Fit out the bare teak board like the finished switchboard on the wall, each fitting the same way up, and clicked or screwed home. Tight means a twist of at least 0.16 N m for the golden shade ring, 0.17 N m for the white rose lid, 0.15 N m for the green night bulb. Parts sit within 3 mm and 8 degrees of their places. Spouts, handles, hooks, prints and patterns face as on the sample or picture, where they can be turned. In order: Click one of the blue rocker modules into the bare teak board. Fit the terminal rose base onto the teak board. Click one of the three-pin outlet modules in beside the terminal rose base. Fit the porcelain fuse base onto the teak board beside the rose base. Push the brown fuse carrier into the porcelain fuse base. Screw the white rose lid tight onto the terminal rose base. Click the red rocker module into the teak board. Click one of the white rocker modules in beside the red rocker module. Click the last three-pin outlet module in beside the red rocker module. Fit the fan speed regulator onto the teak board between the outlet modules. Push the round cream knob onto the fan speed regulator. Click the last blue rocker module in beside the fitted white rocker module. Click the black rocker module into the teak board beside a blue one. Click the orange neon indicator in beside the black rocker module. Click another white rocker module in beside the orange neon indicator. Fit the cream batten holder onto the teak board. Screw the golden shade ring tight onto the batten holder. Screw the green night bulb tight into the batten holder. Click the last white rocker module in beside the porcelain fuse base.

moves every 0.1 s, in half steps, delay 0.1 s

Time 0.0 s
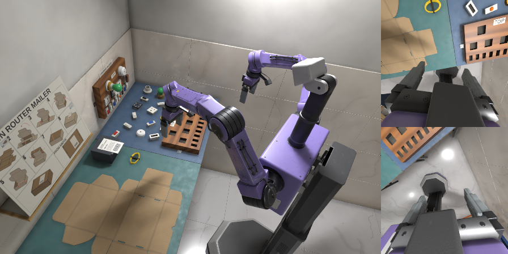C544 R588710529500600500560500580094e669674545 L495725477500600500560500580094e541648410

hold
R499502497
R498508490495496496500
R495520481491492490500e483480495
R495536467485486480500e470464489
R493550456477482473500e458448482
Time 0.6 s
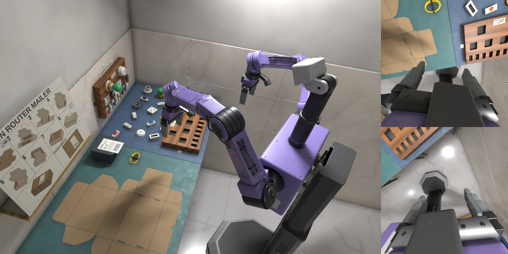C544 R588712527503600498558500582094e668673545 L495725477500600500560500580094e541648410

R495562447470482469500e446438474
R496572448464486467500e435428463
R498576455463494469500e428422451
R498580471466502472500e421418437
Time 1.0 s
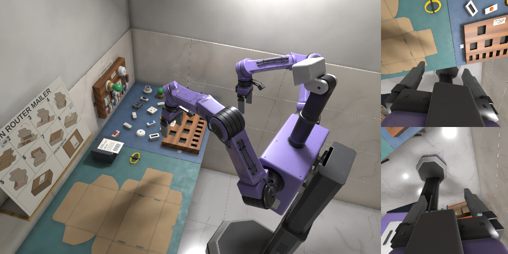C544 R587721520519597485550504586094e660664541 L495725477500600500560500580094e540648410

R496578494471514481500e417418425
R493572525481522489500e418422412
R490562559495530502500e421428402
R489548591510534513500e426436396
